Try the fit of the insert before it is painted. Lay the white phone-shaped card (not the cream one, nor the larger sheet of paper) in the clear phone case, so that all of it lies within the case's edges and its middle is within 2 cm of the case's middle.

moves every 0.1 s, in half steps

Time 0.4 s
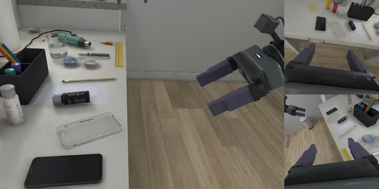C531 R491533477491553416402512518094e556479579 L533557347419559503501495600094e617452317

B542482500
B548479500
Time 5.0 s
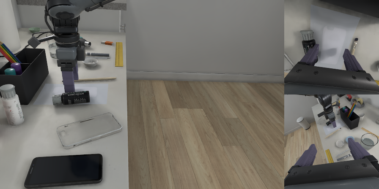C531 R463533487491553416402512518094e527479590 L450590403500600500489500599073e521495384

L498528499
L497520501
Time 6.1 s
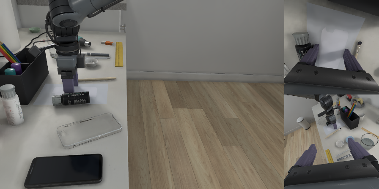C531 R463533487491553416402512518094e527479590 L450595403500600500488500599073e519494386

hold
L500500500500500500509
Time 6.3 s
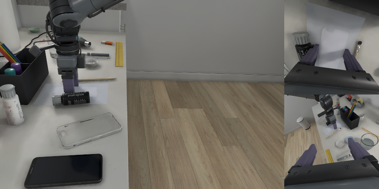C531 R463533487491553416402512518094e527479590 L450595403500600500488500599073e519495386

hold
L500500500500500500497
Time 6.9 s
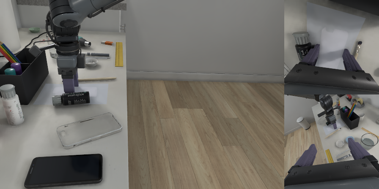C531 R463533487491553416402512518094e527479590 L450595403500600500488500599069e519495386

hold
hold
L500496500
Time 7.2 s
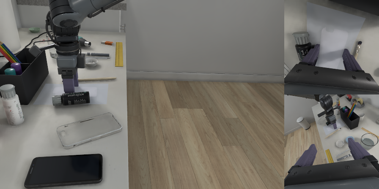C531 R463533487491553416402512518094e527479590 L450594403500600500488500599069e519495386

L500490500500500500496
L500480500500500500509
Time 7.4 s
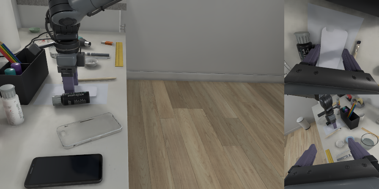C531 R463533487491553416402512518094e527479590 L450593403500600500488500599066e520495385

L501472498500500500497
L500464500
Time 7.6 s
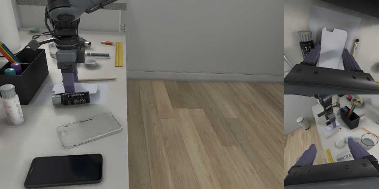C531 R463533487491553416402512518094e527479590 L450589403500600500488500599065e521495384

L500462500
L500466500
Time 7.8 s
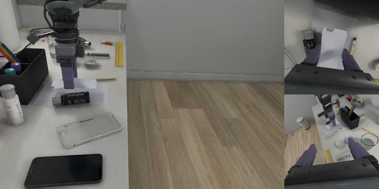C531 R463533487491553416402512518094e527479590 L450585403499600500488500599064e521495382

L500474500
L499486502
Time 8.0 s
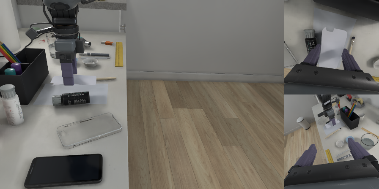C531 R463533487491553416402512518094e527479590 L450582403500600500488500599064e522495382

hold
L502500501
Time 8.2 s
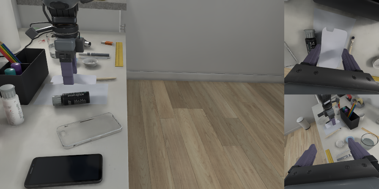C531 R463533487491553416402512518094e527479590 L450582403500600500488500599064e521495382

hold
hold
hold
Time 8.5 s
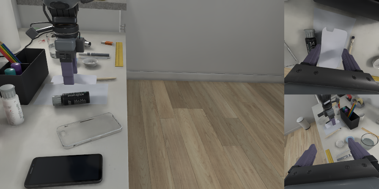C531 R463533487491553416402512518094e527479590 L450582403500600500488500599064e521495382

L507498483500494500500e512506493
L517494461500488500500e522510481
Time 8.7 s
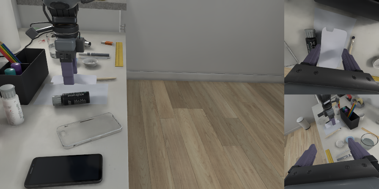C531 R463533487491553416402512518094e527479590 L451582401500600500486500599064e523495381

L529494440500484500500e533508466
L533496426500482500500e538506458
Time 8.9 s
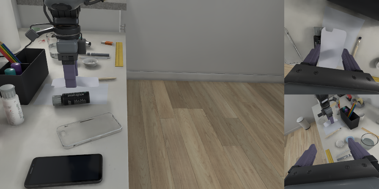C531 R463533487491553416402512518094e527479590 L453581397500600500482500598064e526496377

L539500415500482500500e542504453
L542502410500480500500e544500453
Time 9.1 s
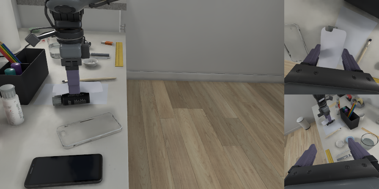C531 R463533487491553416402512518094e527479590 L458581386500600500473500596064e531497372

L543506408500480500500e543498454
L542512410500480500500e541496458
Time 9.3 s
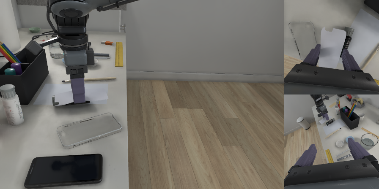C531 R463533487491553416402512518094e527479590 L463582375500600500466500594064e536496367

L537516417500480500500e535494466
L532520428500482500500e528494473
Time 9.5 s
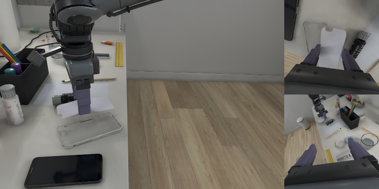C531 R463533487491553416402512518094e527479590 L467583366500600500458500591064e540496363

L526524445500482500500
L520524460500484500500
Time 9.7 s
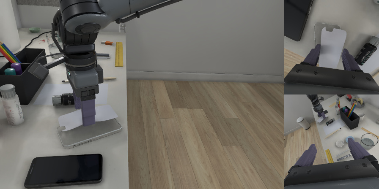C531 R463533487491553416402512518094e527479590 L470586359500600500452500588064e542495361

L511522476500490500500
L505520489
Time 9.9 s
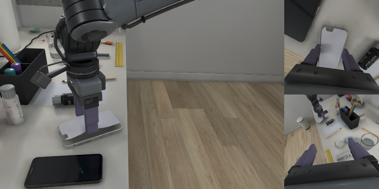C531 R463533487491553416402512518094e527479590 L472589356500600500448500586064e543495360

L502510497
L500502500
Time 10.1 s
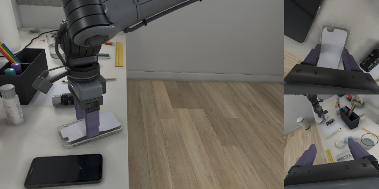C531 R463533487491553416402512518094e527479590 L472590356500600500448500586064e543495360

hold
hold
hold
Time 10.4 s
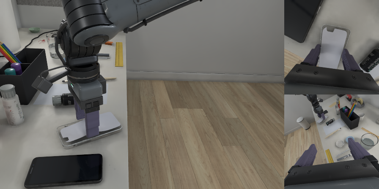C531 R463533487491553416402512518094e527479590 L472590356500600500448500586064e543495360

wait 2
L499500502
hold
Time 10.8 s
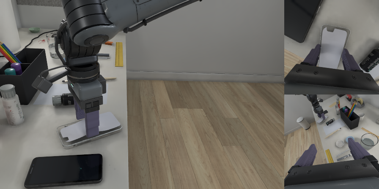C531 R463533487491553416402512518094e527479590 L472590356500600500448500586064e543495360

hold
hold
L498504499
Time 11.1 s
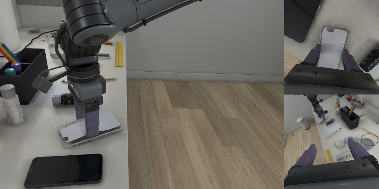C531 R463533487491553416402512518094e527479590 L472590356500600500448500586064e543495360

L498508499
L498510499
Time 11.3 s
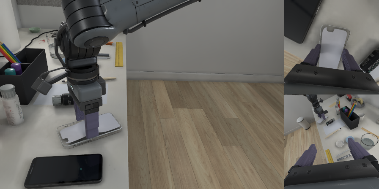C531 R463533487491553416402512518094e527479590 L471591356500600500448500586064e542495361

L498508499
hold
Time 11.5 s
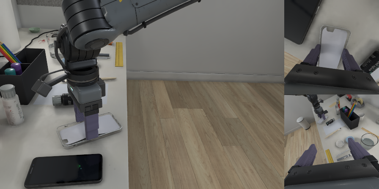C531 R463533487491553416402512518094e527479590 L471592356500600500448500586064e542495361

hold
L500500500500500500509
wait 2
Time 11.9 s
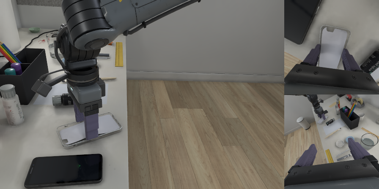C531 R463533487491553416402512518094e527479590 L471592356500600500448500586064e542495361

hold
hold
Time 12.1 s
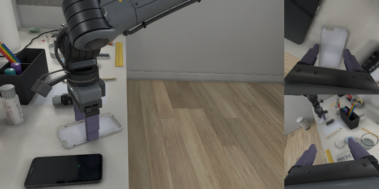C531 R463533487491553416402512518094e527479590 L471592356500600500448500586073e542495361

L500496500
L500488500499500502500
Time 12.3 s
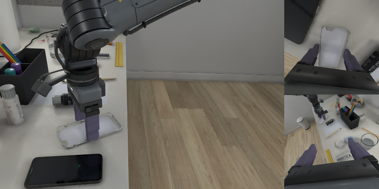C531 R463533487491553416402512518094e527479590 L471591356500600500448500586073e542495361

L501478498495500507500
L501470498491500513504
